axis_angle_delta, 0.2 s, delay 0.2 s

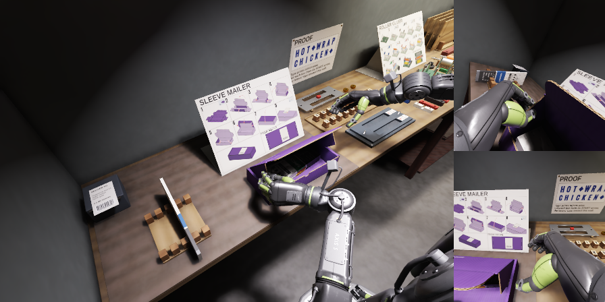R 513 -245 978, 16 60 -79, 97 -24 2, 75, tips 15 2 125, 21 92 126, 4 92 125, -13 93 122, -28 94 107. L 481 113 920, 93 -10 -37, -19 -96 -21, 0, tips 17 -41 124, 23 -56 127, 4 -55 123, -12 -49 120, -28 -52 109. Base. Camera 116 441 1495, 64 -34 -69, -52 -85 -7

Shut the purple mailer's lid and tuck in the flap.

right position: 4.7 4.7 -0.8; rotation: 0.46 0.81 0.36 25.4; gripper: 7.5; thumb: 0.0 0.0 0.0; middle: 0.0 0.0 0.0; ring: 0.0 0.0 0.0; little: 0.0 0.0 0.0
left position: 0.1 -0.1 -0.2; rotation: 0.40 0.61 -0.68 0.6; thumb: -0.2 -1.4 -0.5; index: -0.3 1.8 -0.8; middle: 0.0 -0.1 0.0; ring: 0.0 0.0 0.0; little: 0.0 -0.1 0.0
base: 0.0 0.0 0.0
